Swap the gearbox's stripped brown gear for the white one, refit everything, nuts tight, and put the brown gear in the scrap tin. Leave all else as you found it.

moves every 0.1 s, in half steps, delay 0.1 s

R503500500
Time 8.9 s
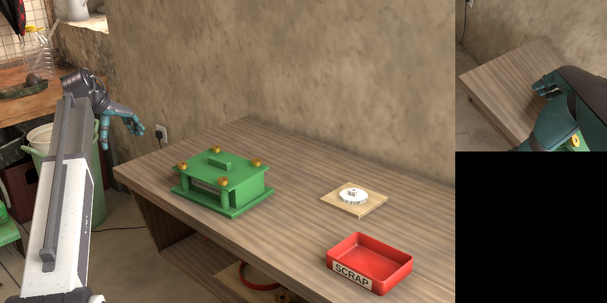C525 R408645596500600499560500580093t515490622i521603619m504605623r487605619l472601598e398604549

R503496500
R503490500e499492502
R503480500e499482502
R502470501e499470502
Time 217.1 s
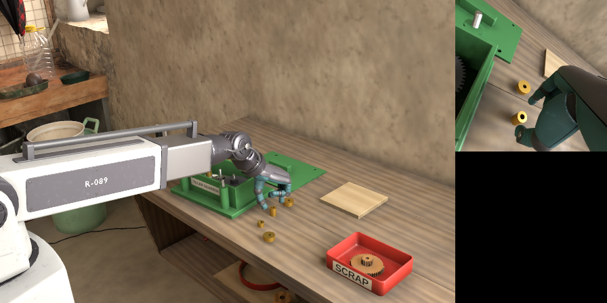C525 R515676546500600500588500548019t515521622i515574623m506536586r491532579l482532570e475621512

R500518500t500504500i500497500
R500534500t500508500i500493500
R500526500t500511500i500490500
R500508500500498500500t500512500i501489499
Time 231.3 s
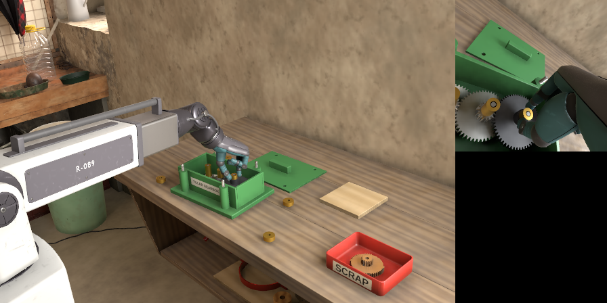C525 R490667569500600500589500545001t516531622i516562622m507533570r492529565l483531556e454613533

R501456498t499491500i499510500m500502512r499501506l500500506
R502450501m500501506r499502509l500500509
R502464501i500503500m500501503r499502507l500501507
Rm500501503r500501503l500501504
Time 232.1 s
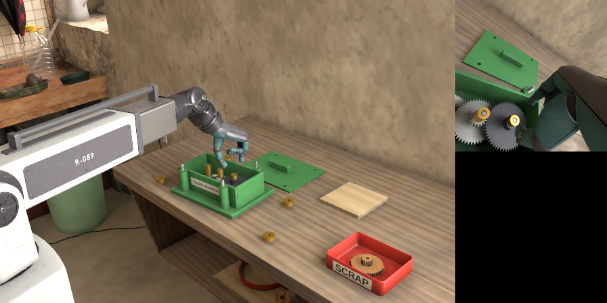C525 R490656569500600500589500545018t515521622i515574623m507535583r491531577l482532567e454604532

Rt500490502i501512500m499508515
Rt500479502i502521498m498529533
Rt500474500i505525496m499552536l500500501
Rt500478498i506519496m500554524
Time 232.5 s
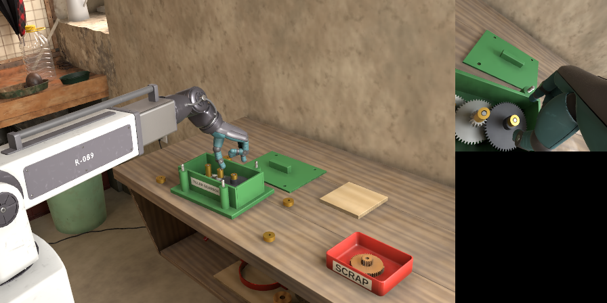C525 R490656569500600500589500545037t515512624i516585623m505543599r491531578l482532570e454605532

Ri506510498m502544508
Ri504504499m502524500
hold
Rt500501500i501499500m500501499
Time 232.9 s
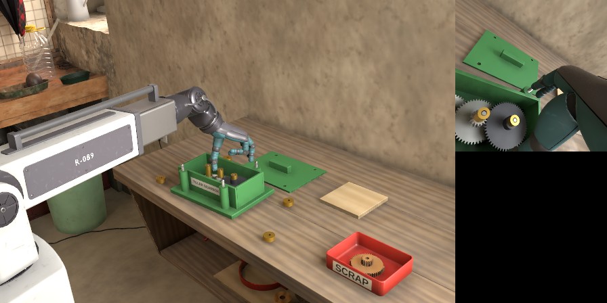C525 R490656569500600500589500545093t515491622i523603619m506601624r491531579l482532570e454605532

R509498508500498500500t500505500i500496501m500495499
R520498520500496500500t500509500i500493502m500491499
R530500533500494500500t500511500i500491503m500489500
R537500539500494500500t500511500m500489500
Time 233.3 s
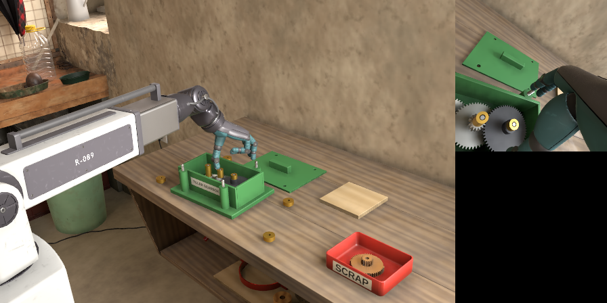C525 R491656571500600500589500546092t515493622i524601620m506600623r491531579l482532570e456604534

R544498547500492500500t500511500i500494501m500489500
R548498551500492500500t500511500i500493501m500489500
R551498554500492500500t500509500i500491501m500489500
R551498554502490501500t500507500i500489501m500488500
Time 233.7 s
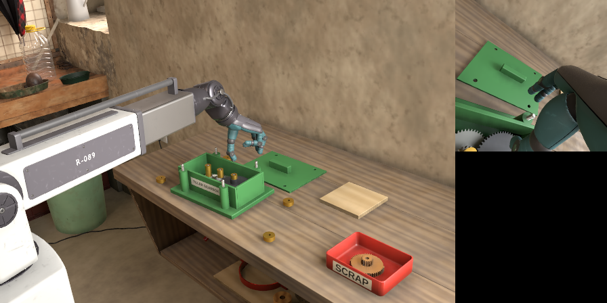C525 R501656582500600499586500552065t515508622i524591622m506585623r491531579l482532570e465604544

R550498555501490498500t500505500i500489500m500493500
R550498555501492498500t500505500i500489500m500495500
R550500555500492500500t500505500i500491500m500497500
R550504553500492500500t500506500i500497500
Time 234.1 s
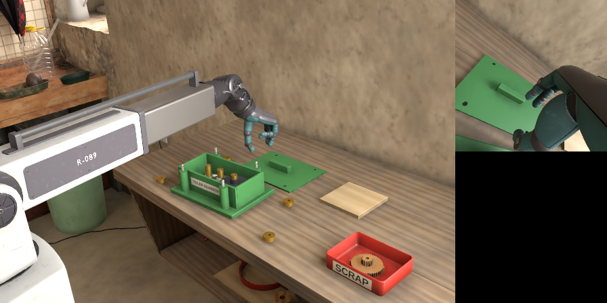C525 R512656594500600499582500558045t515516622i524578623m506575623r491531579l482532570e477604555

R547518547501490498500t500498500i500499500m500499500
R542532543503490500500t500501499i500496499m500496499r500500498
R530546533502492501500t499500500i500498500m500499500r500500499
R519558521500492500500t500502500i500499500m500501500
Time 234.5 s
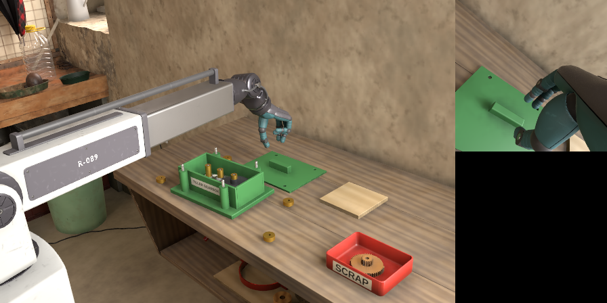C525 R522660605500600500577500563039t515518622i524573623m506572623r491531578l482532570e488607564

R509556511501494498500t500506499i500498500m500499500r500499499
R505548504501494498500t500501500i500501500m500501500r500499500
R501536498t500501500i501500500r500500499
R501524498t500500501i500502500r500501500
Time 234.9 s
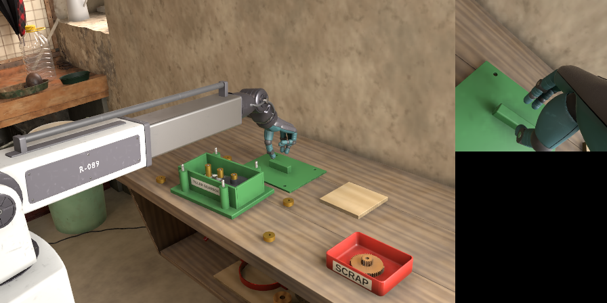C525 R524671608500600500574500567033t515523621i524571623m506571622r491531578l482532570e492618567

R501512498r500500499
R500502500t500501500
R500500500
hold
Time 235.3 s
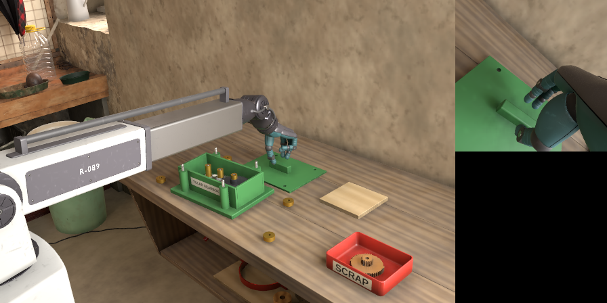C525 R524675608500600500574500568035t515523622i524572623m506572623r491531578l482532570e492621567

Rt500501500
R501508498t500505500i500496500m500496500
R501522498
R501528498t500505500i500496500m500496500
R500526500t500504500i500496500m500496500
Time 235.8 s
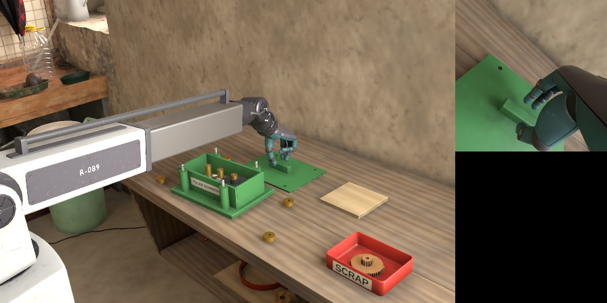C525 R524677608500600500574500568029t515526622i524570623m506569623r491531578l482532570e492623567

R500516500t500504500i500496500m500496500
Rt500504500i500496500m500496500
Rt500504500i500496500m500496500
Rt500504500i500496500m500496500
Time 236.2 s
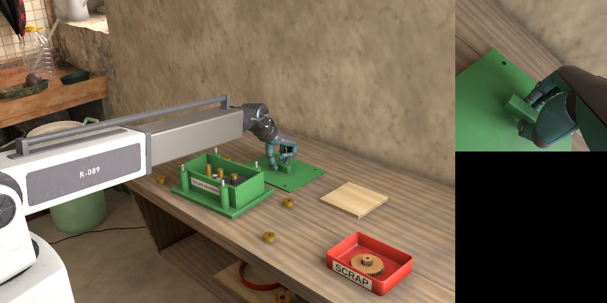C525 R524681608500600500574500568019t515531622i524565623m506565623r491531578l482532570e492626567

Rt500504500i500495499m500501500
Rt500505498i500497499m500498499
Rt503525488i498487496m499487494r500499497l501500498
Rt506541473i496476491m499477488r500499496l501499496
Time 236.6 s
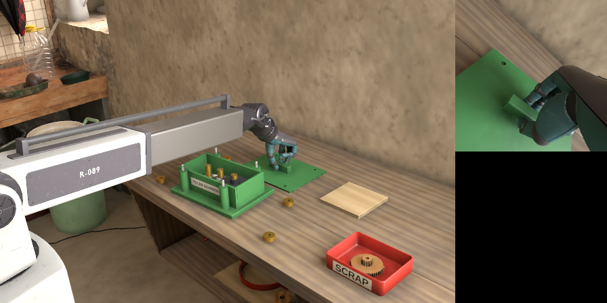C525 R524681608500600500574500568016t515533622i524563623m506564623r491531578l482532570e492626567

Rt508547465i495471488m499473485r500499496l502499496
Rr500499496l502499496
Ri495471488r500499496l501500496
Rm500474485r500499496l501499496
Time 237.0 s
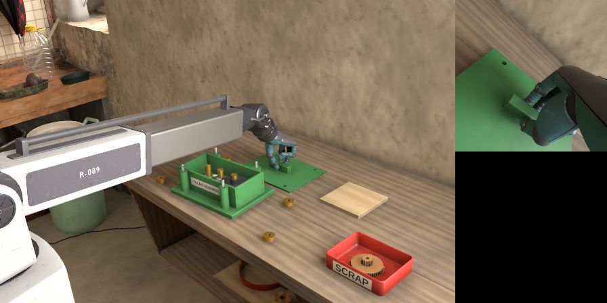C525 R524681608500600500574500568011t515536621i524562623m505562622r492530574l483531565e492626567

Rr500499496l501499496
R503490500r500499496l501500496
R503476500
R501456498r500499496
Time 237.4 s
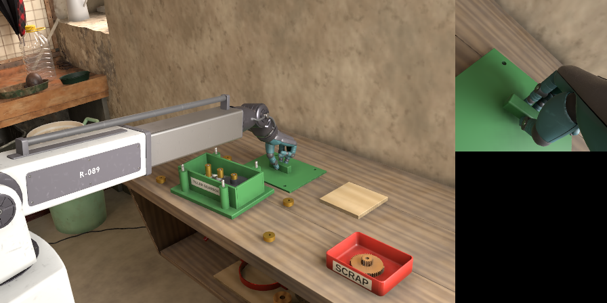C525 R524681608500600500574500568011t515536621i523562623m505562622r492529570l484530560e492626567

R500442497r500499496l500500498
R498424499
R500410500
R500410500t509545466r500500497
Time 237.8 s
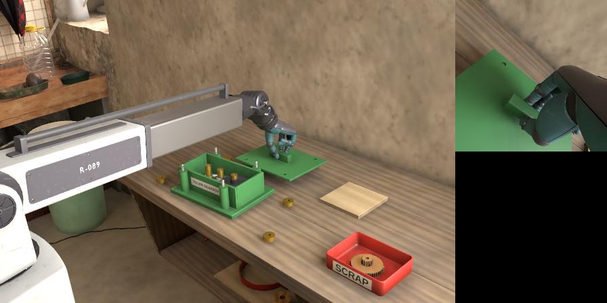C525 R524669608500600500574500568011t515536621i523562623m506562622r492528567l484530557e491616566

R500416497500498500500
R485430487
R464444475500498500500
R441464461
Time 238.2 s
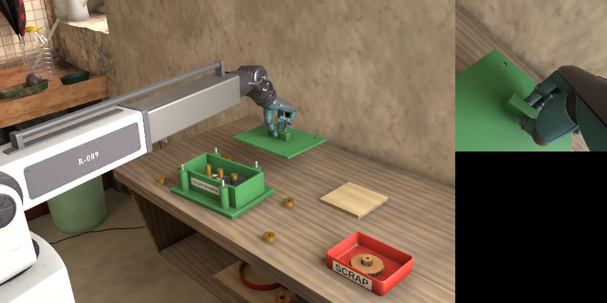C525 R523652607500600500573500568011t515536621i523562623m506562622r492528565l484530556e490601565

R424476451502496501500
R416486445
R417488443500496500500
R416490445
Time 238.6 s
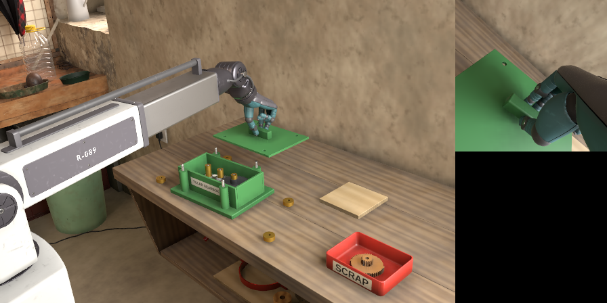C525 R507647597500600501572500570011t516536621i523562623m506562622r492528565l484530556e476597554

R416492445499496502500
R420496446499496502500
R426500451499496502500
R441510461
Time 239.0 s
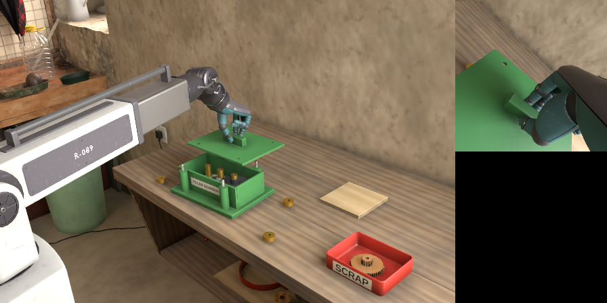C525 R489646585500600500570499572011t516536621i523562623m506562622r492528565l484530556e459596541

R464520475499498502500
R483520489
R497510497
Rt507545467r500501498
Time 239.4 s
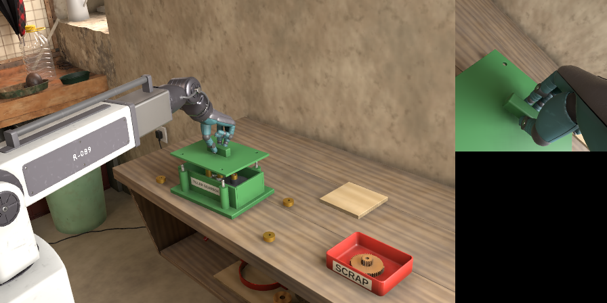C525 R479650579500600500569500573011t516536621i523562623m506562622r492528565l484530556e451599535

hold
hold
R501498498
R500502497501498498500
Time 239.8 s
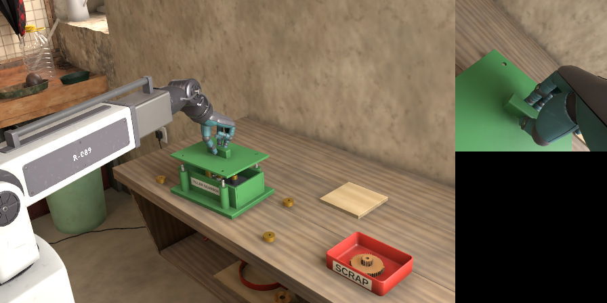C525 R480651579500600500569500573011t515536621i523562623m506562622r492528565l483530556e451600535

R500504497504496498500
R500506497504496498500
R500506500
R500506500501498498500
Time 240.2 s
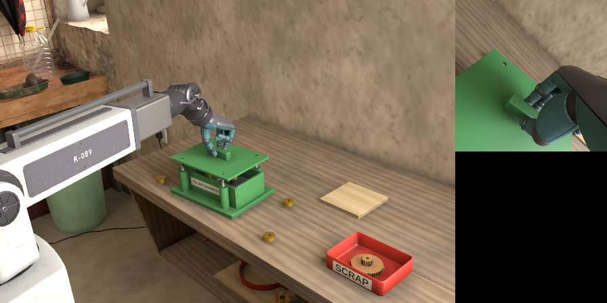C525 R479653579501600502567498574011t515536621i523562623m506562622r492528565l483530556e450602533

R501506498
R501506498
R501506498
R501506498
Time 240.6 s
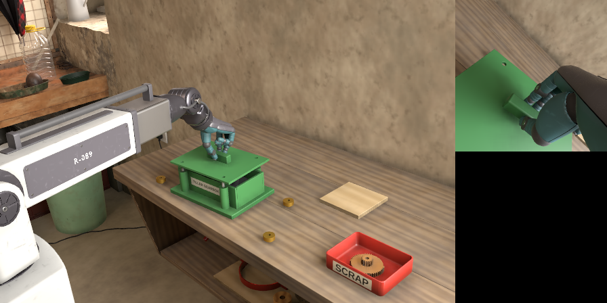C525 R479655579502600502566497575011t515536621i523562623m506562622r492528565l483530556e450604533

R501506498
R502506501
R502506501
R501506498
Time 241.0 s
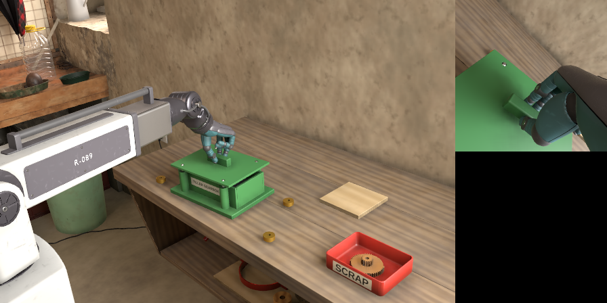C525 R479658579502600502566497575011t515536621i523562623m506562622r492528565l483530556e450606533

R501506498
R501506498
R501506498
R501502498
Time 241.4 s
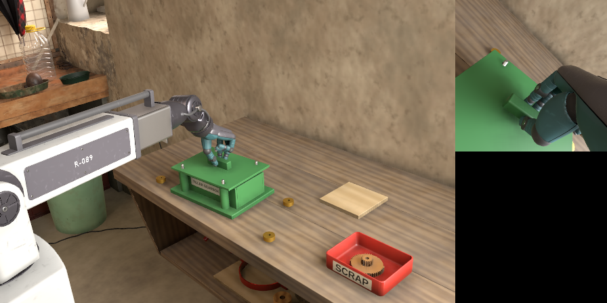C525 R479660579502600502566497575011t515536621i523562623m506562622r492528565l483530556e450608533

hold
hold
R502502501497500503500t504530484i497481494m500483492
R502502501495500503500t500506498i500497499m500497499r500500499
